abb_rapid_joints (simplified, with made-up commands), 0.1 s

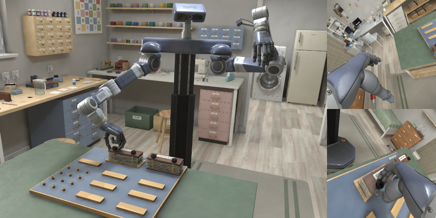R joints 42 66 -64 38 91 -98 -108, 534 -323 915, 0 0 -100, -19 98 0, 30, tips 15 24 124, 24 69 125, 6 70 126, -10 40 66, -21 39 60. L joints 61 99 -32 91 80 -115 26, 442 324 1332, 0 0 -100, -100 0 0, 96, tips 15 12 123, 21 -106 124, 4 -106 125, -13 -107 122, -28 -104 102. Torso joints 638. Base. Camera 1756 -21 1482, -96 -6 -29, -7 100 3
T_ROB_R: MoveAbsJ [42.3,66.3,-64.3,38.2,91.0,-98.1,-108.3], v10, fine, tool0;
T_ROB_R: g_MoveTo 30.4;
T_ROB_R: Set_thumb [14.9,24.2,124.2];
T_ROB_R: Set_index [23.6,69.3,125.4];
T_ROB_R: Set_middle [6.5,69.9,125.5];
T_ROB_R: Set_ring [-9.9,40.1,65.8];
T_ROB_R: Set_little [-21.1,39.0,59.6];
T_ROB_L: MoveAbsJ [60.5,99.4,-32.3,90.9,80.2,-115.4,26.1], v10, fine, tool0;
T_ROB_L: g_MoveTo 96.0;
T_ROB_L: Set_thumb [15.0,12.0,123.1];
T_ROB_L: Set_index [21.1,-105.7,124.2];
T_ROB_L: Set_middle [4.0,-106.2,125.3];
T_ROB_L: Set_ring [-12.5,-106.9,121.6];
T_ROB_L: Set_little [-28.2,-104.4,102.2];
Set_torso [637.6];
Set_base [0.0,0.0,0.0];

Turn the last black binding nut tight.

T_ROB_R: MoveAbsJ [42.2,66.2,-64.3,38.2,91.0,-98.0,-108.3], v10, fine, tool0;
T_ROB_R: g_MoveTo 20.0;
T_ROB_R: Set_thumb [14.9,29.1,124.2];
T_ROB_R: Set_index [23.6,64.4,125.4];
T_ROB_R: Set_middle [6.5,64.0,125.5];
T_ROB_R: Set_ring [-9.9,40.2,66.0];
T_ROB_R: Set_little [-20.9,39.1,58.9];
Set_base [-0.2,0.0,0.0];
